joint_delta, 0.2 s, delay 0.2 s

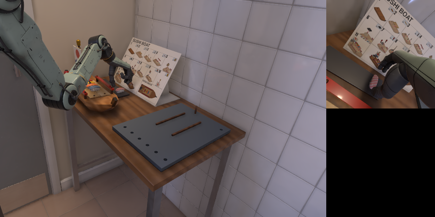R joints -57 25 94 -23 -86 32, 486 500 908, 5 1 -100, 94 34 5, 63, tips 19 15 148, 31 97 150, 8 97 150, -13 49 80. Torso joints 640. Base. Camera 230 -644 1372, 38 80 -46, 92 -37 10

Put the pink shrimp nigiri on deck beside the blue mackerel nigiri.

R502493490503519501499t500500500i500500500m500500500r500500499 B500500500
